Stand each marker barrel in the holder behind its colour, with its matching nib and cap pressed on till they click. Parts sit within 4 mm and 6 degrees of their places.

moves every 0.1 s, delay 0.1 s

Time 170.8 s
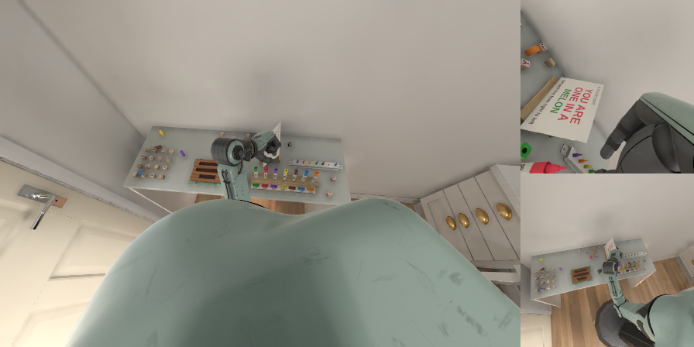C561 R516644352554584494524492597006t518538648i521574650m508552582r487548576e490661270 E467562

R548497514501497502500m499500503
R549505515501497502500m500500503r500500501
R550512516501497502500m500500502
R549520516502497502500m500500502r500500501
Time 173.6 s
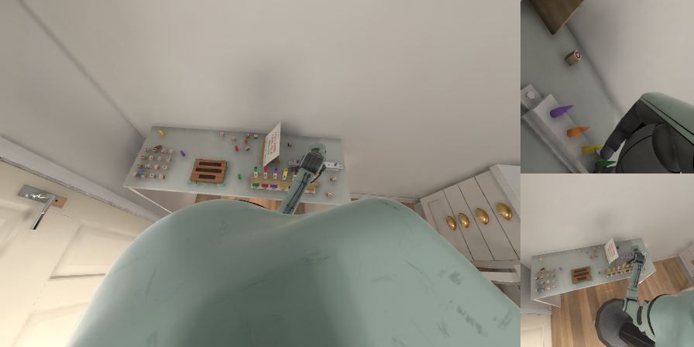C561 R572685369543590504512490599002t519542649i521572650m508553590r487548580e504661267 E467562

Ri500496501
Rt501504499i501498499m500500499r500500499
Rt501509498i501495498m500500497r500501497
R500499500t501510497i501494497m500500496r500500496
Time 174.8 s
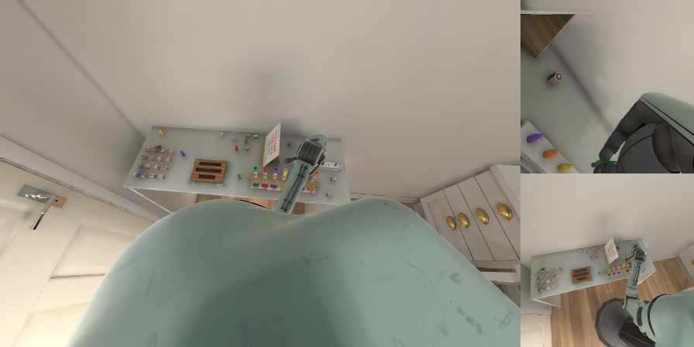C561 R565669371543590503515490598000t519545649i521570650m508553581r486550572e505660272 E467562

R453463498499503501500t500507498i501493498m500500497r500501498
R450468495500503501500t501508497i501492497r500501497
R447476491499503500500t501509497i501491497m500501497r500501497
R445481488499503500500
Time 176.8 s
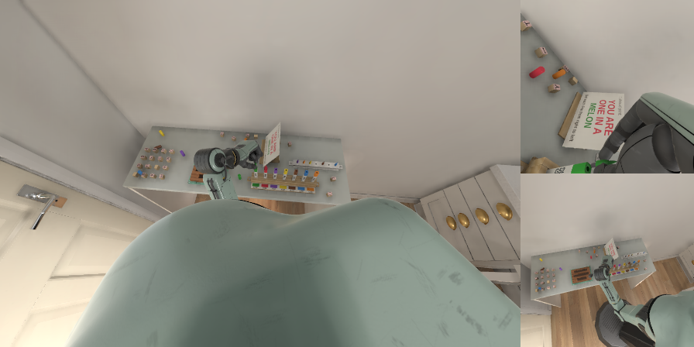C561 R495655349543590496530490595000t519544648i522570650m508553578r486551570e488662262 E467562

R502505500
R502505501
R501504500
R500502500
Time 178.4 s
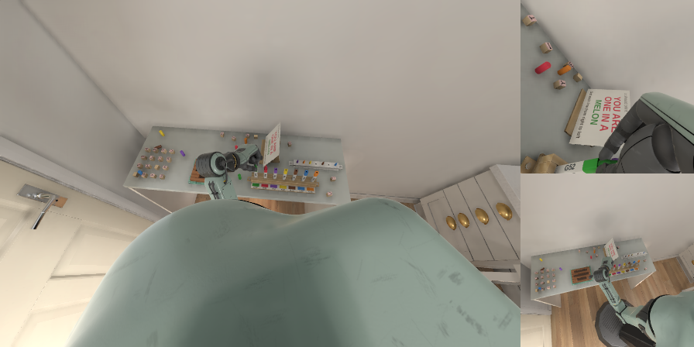C561 R495660349543590496530490595000t517546648i522569650m508554576r486551568e490662259 E467562

Rt506522491i504476490
Rt505524490
Rt504518493i503482493
R501504500t502506498i502494498
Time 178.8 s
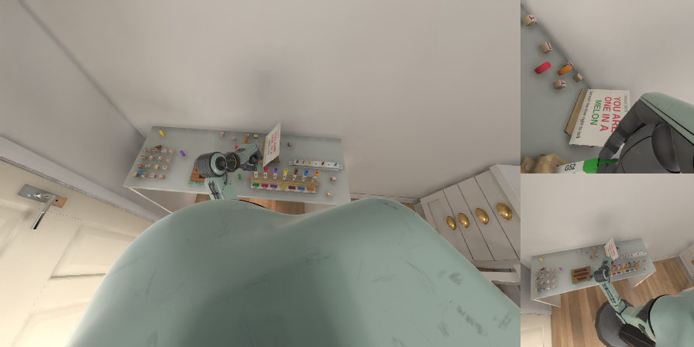C561 R495660349543590496530490595000t516547647i522569650m508554576r486551568e490662259 E467562

R501501500t501499500i501500500
R501501500
R500500500
R499496499t501500500i499500500
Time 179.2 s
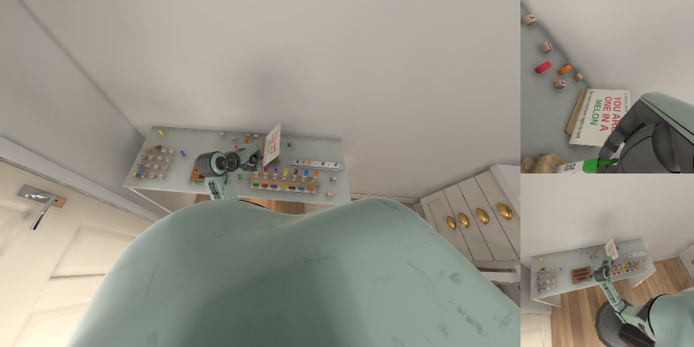C561 R495660348543590495530491595000t516545648i522570650m508554576r486551568e490662259 E467562

R499490499t500498500i499502500
R497480500499499500500t501492500i499507499m500500502r500499502
R493472501499498499500t502489500i499509499m500497505r500498506
R479472502499495495500t502492501i499506500m500499508r500497508
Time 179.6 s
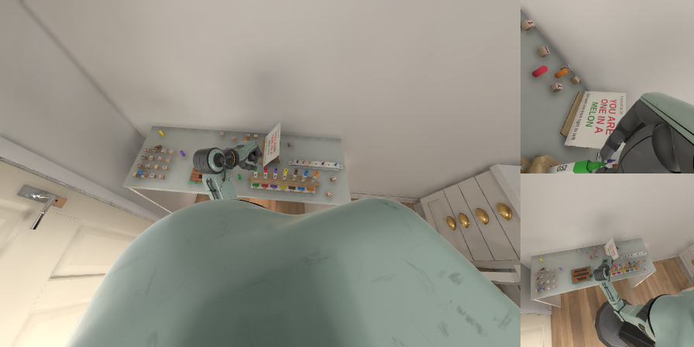C561 R494653348543590495529492595005t517540648i521575649m508553577r486551569e488662262 E467562

R465482503499492492500t501497501i499501501m500500505r500498508
R459509504499492491500t501500501m500500503
R463536504499493492500m500500503r500500503
R475553502499494494500
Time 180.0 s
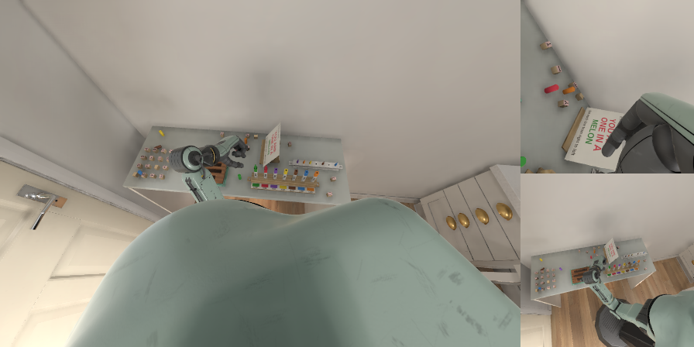C561 R480651350553584499518490598012t519535649i520578650m508552584r487548578e482661268 E467562

R487557500500496497500m500500503r500500501
R495549500500497499500m500500503
R499536500500498500500
R500520500m499501502
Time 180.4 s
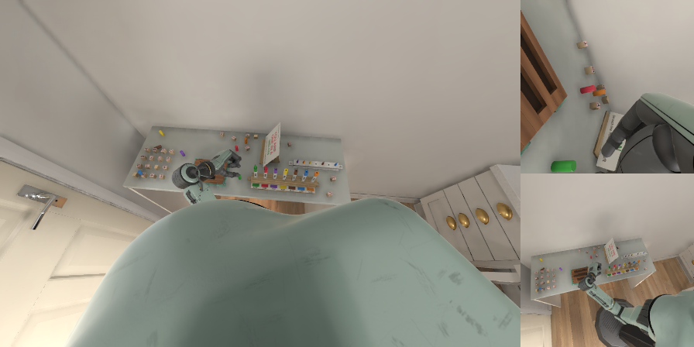C561 R474673351558581501512490599011t519535649i520578650m508552588r487548579e487662258 E467562

R501507499
hold
hold
R500500500
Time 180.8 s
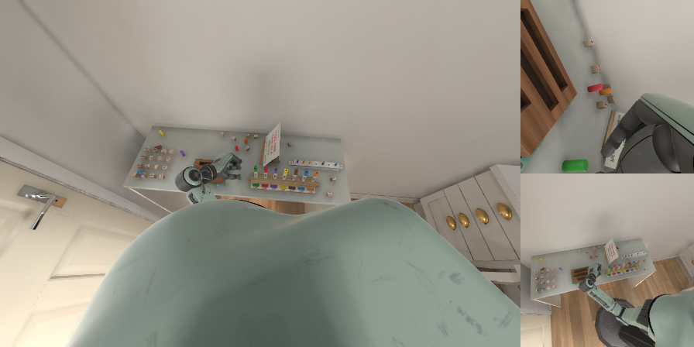C561 R474676351558582502511490599012t519535649i520578650m508553589r487548579e489663255 E467562

hold
hold
R501503500
R501507501500499500500
R501512501
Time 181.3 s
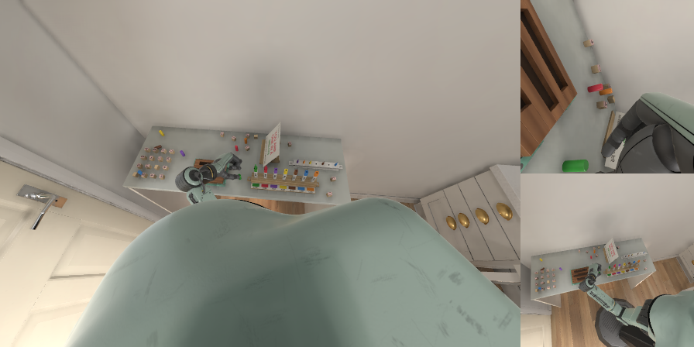C561 R474676351558582502511490599012t519535649i520578650m508553589r487548579e489663255 E467562

R500515500
R500515499
R500512500t500502500i500498500
R500509500t500506500i500495500
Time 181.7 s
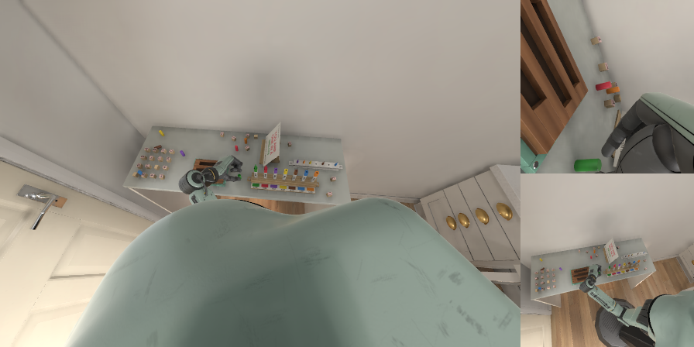C561 R475682351558582502511490599012t519535649i520578650m508553589r487548579e490663253 E467562

R500507500i501495500
Rt500506500i501494500
Rt500503499i500497499
Rt501507498i501493498m500500498r500500498
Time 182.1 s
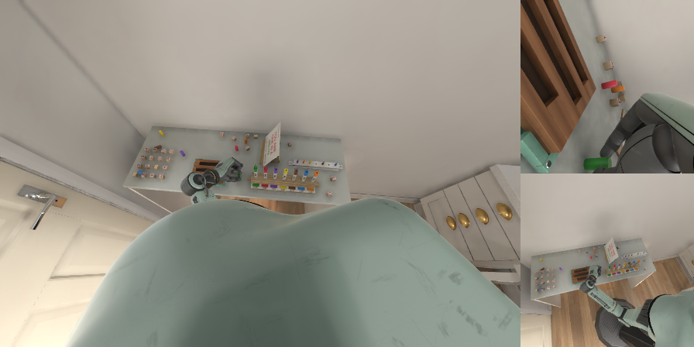C561 R475685351558582502511490599003t519541649i521573650m508553589r487548579e491663252 E467562

Rt501511496i501489496m501500496r500500496
Rt501513496i502488496
Rm500500496r500500496
R500499500m500500496r500500497
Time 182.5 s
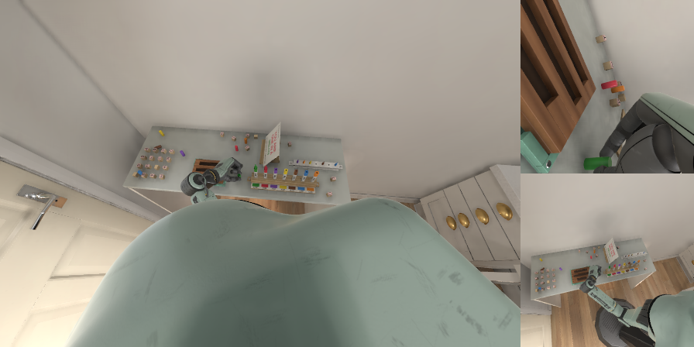C561 R475685351558582502510490599001t519542648i521571650m508553586r487548576e491663252 E467562

R501486500m500500496r500500497
R502470500m500500496r500501497
R506455500
R510444499m500500496r500501497
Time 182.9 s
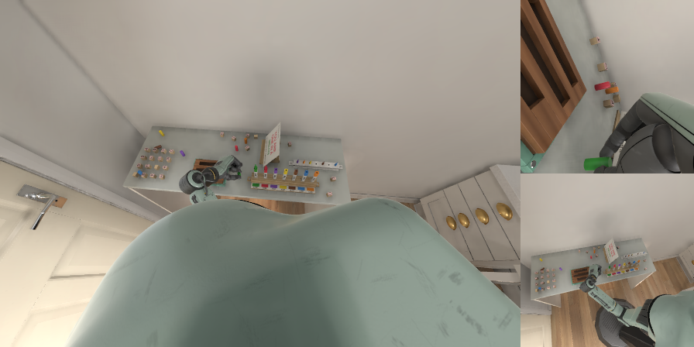C561 R475679351558582502510490599001t519542648i521571650m508553581r487549572e490663254 E467562

R516440498
R521442498t503512497m500501497r500501498
R530448498
R537457497t503512496r500502499
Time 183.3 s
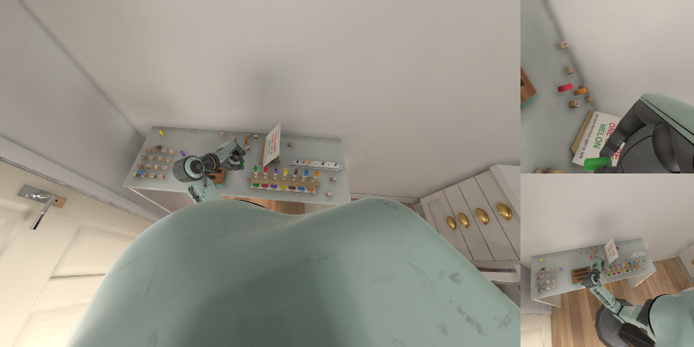C561 R481654350557582503510490599001t519542648i521571650m508553577r486550569e485662262 E467562

R531482497
R520507498
R509512499
R502505499
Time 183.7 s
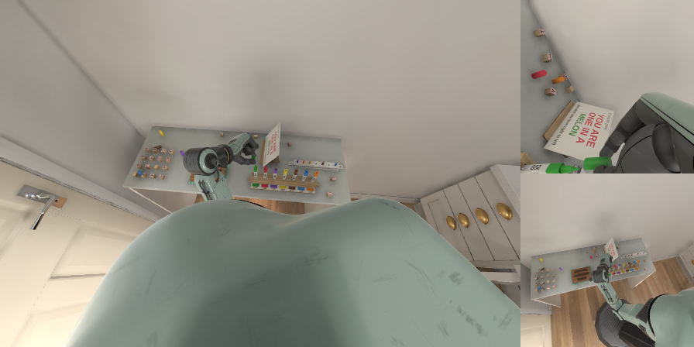C561 R494645349557582502510490599001t520542648i521571650m508554576r486552568e486662264 E467562

hold
hold
R501503500499500499500
R501506499498500499500
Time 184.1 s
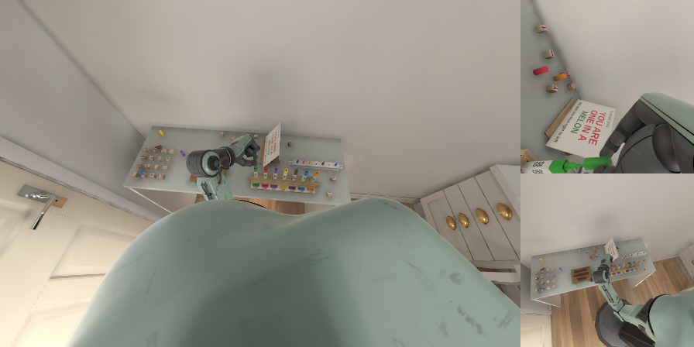C561 R495646349558582502510490599001t520542648i521571650m508554576r486552568e487662263 E467562

R500508499
R500508500
R500507500
R500507500
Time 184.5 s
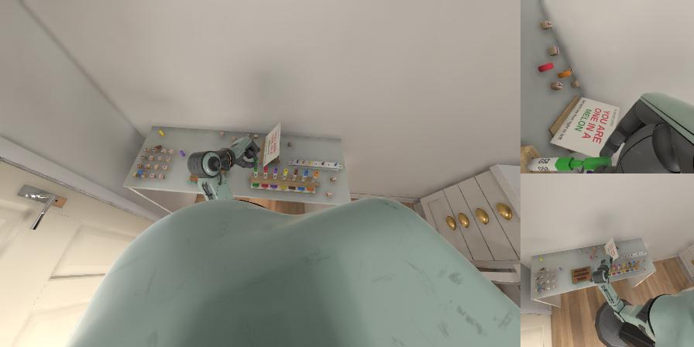C561 R495649348558581501510492599001t520542648i521571650m508554576r486552568e488662261 E467562

R500508500
R500509500t501509498i501492498
R500508500t500503499i500497499
R500505500t500499500i500501500
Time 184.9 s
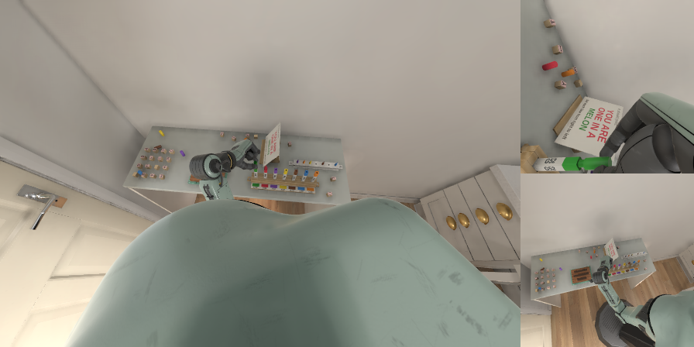C561 R495653348558581501510492599001t519542648i521571650m508554576r486552568e489662258 E467562

R500502500
R500499500i500501500
R500494500t501499500
R500489500t501497500i500503500
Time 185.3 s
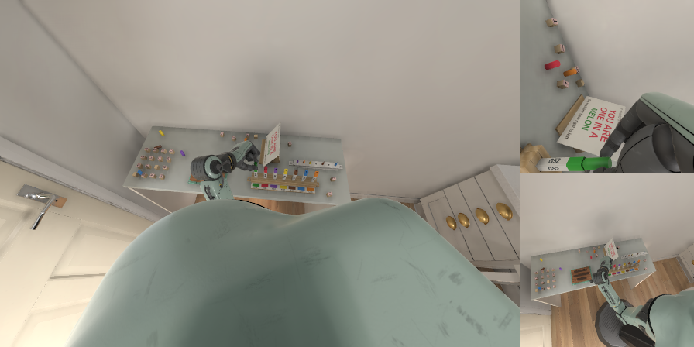C561 R495654348558581501510491599004t519540648i521573650m508554576r486552568e490662257 E467562

R499488498t500496500i499504500
R498489494t500496500m500499502r500499502
R496493489m500501505r500498506
R496497486t500498500m500500506r500497508
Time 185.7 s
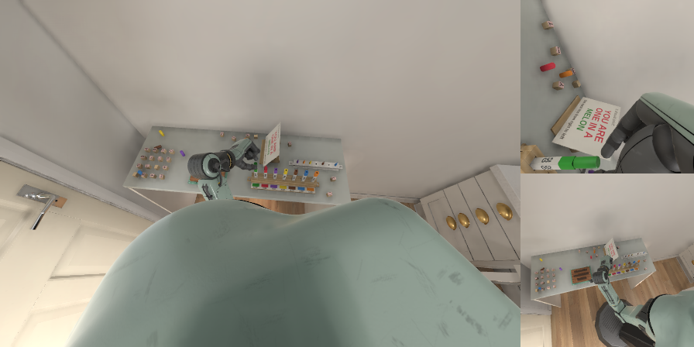C561 R495649347558581501510491599010t520537649i521577650m508554577r486551568e488662260 E467562

R497501489m500499504r500498508
R498504494m500497506
R499507498m500498505r500500503
R500509500m500499504
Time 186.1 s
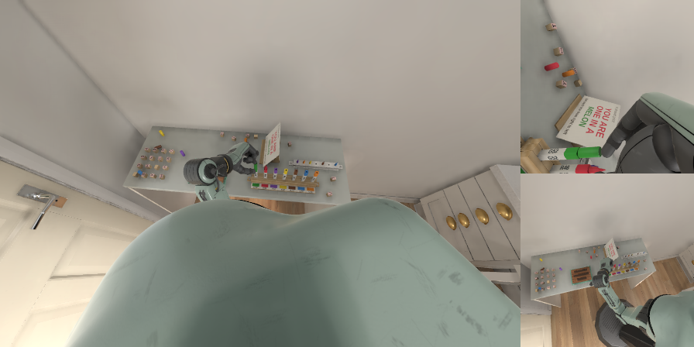C561 R493649343558581501510491599011t520535648i521577650m508552584r487548578e489662257 E467562

R500511500m500500503r500500501
R500513500m499501502
R500513500i500499500
Rm500501501
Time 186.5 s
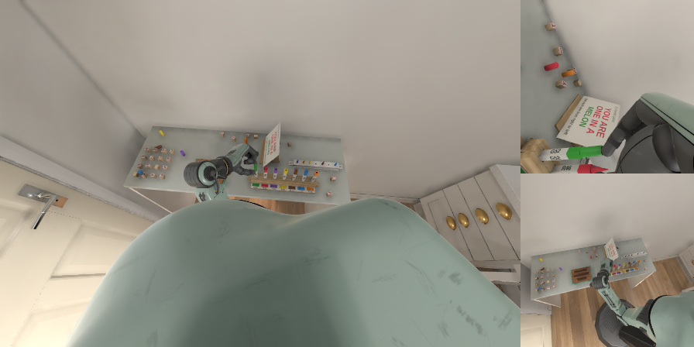C561 R493651343559581503510489599012t520535648i520579650m508551588r487548579e490663256 E467562

hold
Ri501496500
R502510501
R501498502
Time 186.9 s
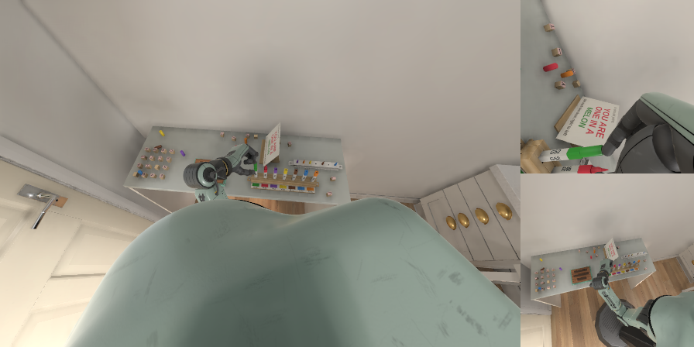C561 R493650343559581504510488599012t520535648i520580650m508552589r487548579e490663255 E467562

R499487506496498501500i501496500
R490483523498495500500i500498500
R480488539499492500500i500501500
R476500547500491500500
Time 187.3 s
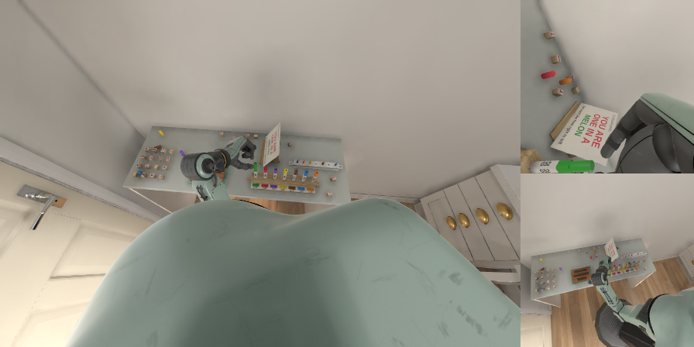C561 R490645349559581504505491599010t520535648i521576650m508552589r487548579e486662262 E467562

R475510550500491501500
R475518550501491501500i499501500
R477522547501491501500
R478528544501491501500
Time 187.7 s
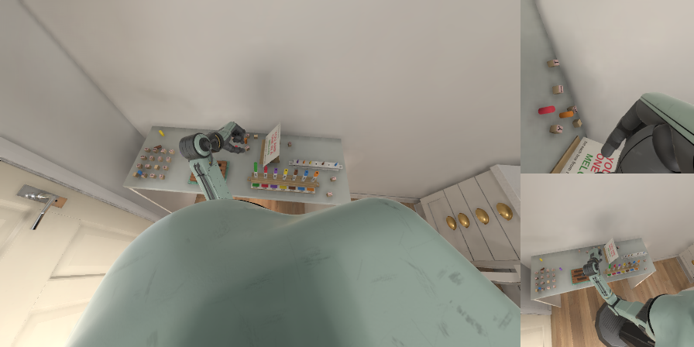C561 R479651371557581511492492599011t520535649i521577650m508552589r487548579e481659274 E467562

R478533542502492501500
R480538537502492501500
R484541531501492501500
R490537520501494501500
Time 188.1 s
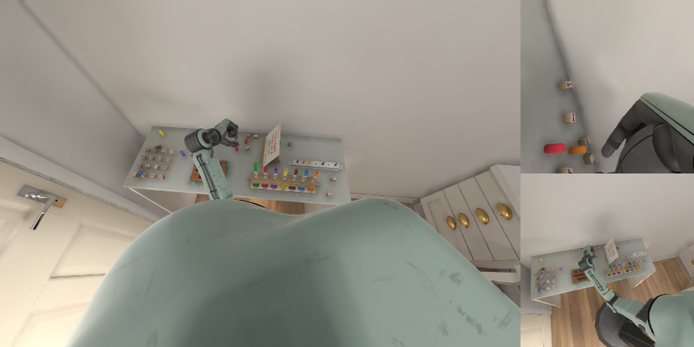C561 R471666389556581518481492598011t520535649i520578650m508552589r487548579e480657279 E467562

R495529509502496501500
R498517503
R499506500
R499501499500499500500
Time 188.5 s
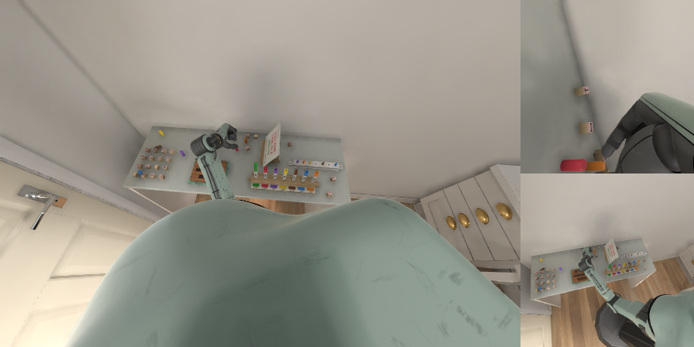C561 R468676393554581521477490597011t520535649i520578650m508552589r487548579e481658279 E467562

hold
R500500500
R500501500
R500504500500500501500
R500508500
